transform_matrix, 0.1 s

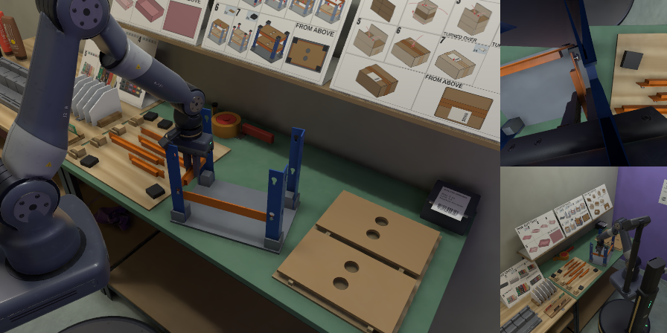R 456 86 126, -1 0 -100, -61 79 1, 12. Base. Camera 120 -721 817, 43 66 -62, 85 -53 2
matrix: -0.794 -0.607 -0.009 0.456 -0.607 0.794 0.000 0.086 0.007 0.006 -1.000 0.126; gripper: 0.012
base: 0.000 0.000 0.000

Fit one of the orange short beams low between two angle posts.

matrix: -0.795 -0.607 -0.007 0.454 -0.607 0.795 0.002 0.087 0.005 0.006 -1.000 0.124; gripper: 0.000
